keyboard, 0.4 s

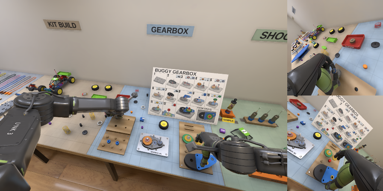R 235 510 241, 0 100 -1, 20 1 98, 84, tips 15 -3 125, 24 96 125, 6 97 125, -10 40 66, -21 39 60. L -160 590 496, 4 100 8, 74 2 -67, 4, tips 18 -33 106, 18 -61 107, 7 -44 64, -10 -42 56, -22 -42 51. Base. Camera 627, 0 65 76, 100 0 0

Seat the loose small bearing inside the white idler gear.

L> d1 f3 x4
